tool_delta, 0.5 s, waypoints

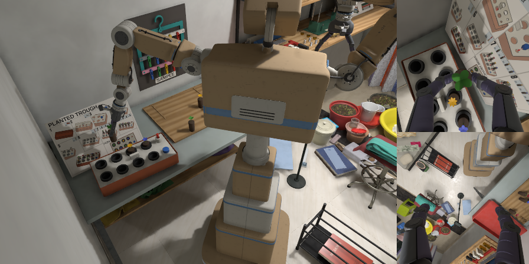R 547 599 1153, 0 100 0, -95 0 31, 126, tips 0 -74 146, 0 74 147. L -484 927 1087, -43 90 -7, -16 0 99, 30, tips 0 23 146, 0 -24 146. Base. Camera 1127, -4 66 75, 100 5 0

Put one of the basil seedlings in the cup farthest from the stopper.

R500500500 L553420538518501464485t500487496i500519494 B500500500
